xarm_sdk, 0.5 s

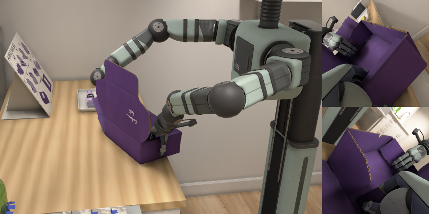R 522 -182 831, -4 6 -100, -55 83 7, 0, tips 14 32 104, 18 43 106, 4 40 105, -10 37 100. L 421 31 834, -1 1 -100, -37 93 1, 46, tips 13 -16 104, 17 -75 105, 4 -75 105, -11 -73 102. Base. Camera 701 1270 1530, -21 -90 -39, -98 21 3
right.set_servo_cartesian([522.4, -182.4, 830.9, 175.9, -0.2, -146.5])
right.set_gripper_position(0)
right.move_thumb(13.6, 32.2, 104.1)
right.move_index(17.7, 43.1, 105.8)
right.move_middle(3.8, 39.9, 105.2)
right.move_ring(-9.6, 36.7, 100.2)
left.set_servo_cartesian([421.1, 31.1, 834.1, 179.5, -0.2, -158.0])
left.set_gripper_position(490)
left.move_thumb(13.1, -16.0, 104.5)
left.move_index(17.3, -74.9, 104.9)
left.move_middle(3.7, -75.1, 104.8)
left.move_ring(-10.7, -73.2, 101.9)
base.move(0.0, 0.0, 0.0)

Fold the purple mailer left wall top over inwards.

right.set_servo_cartesian([521.0, -181.7, 826.0, 175.7, -0.6, -146.2])
right.move_thumb(10.6, 58.2, 91.2)
right.move_index(15.4, 22.8, 95.7)
right.move_middle(3.9, 36.6, 103.5)
right.move_ring(-9.4, 36.6, 100.6)
left.set_servo_cartesian([419.2, 34.9, 830.7, 177.1, -0.6, -158.0])
left.set_gripper_position(436)
left.move_thumb(12.6, -20.4, 104.5)
left.move_index(17.3, -73.7, 105.0)
left.move_middle(3.7, -74.1, 104.8)
left.move_ring(-10.6, -73.0, 102.0)
base.move(0.1, 0.0, 0.0)
